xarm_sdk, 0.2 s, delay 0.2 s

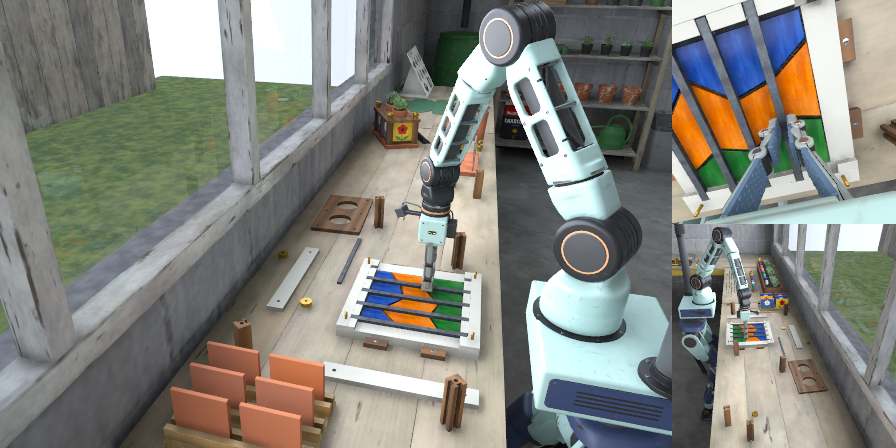R 307 -255 45, 0 0 -100, 1 -100 0, 11. Base. Camera 246 835 708, 23 -87 -43, -96 -26 1
arm.set_servo_cartesian([306.7, -254.9, 44.5, -179.7, -0.2, 0.4])
arm.set_gripper_position(70)
base.move(0.0, 0.0, 0.0)

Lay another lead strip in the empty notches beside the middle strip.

arm.set_servo_cartesian([306.8, -254.9, 44.5, -179.7, -0.3, 0.4])
arm.set_gripper_position(158)
base.move(0.0, -0.1, 0.0)
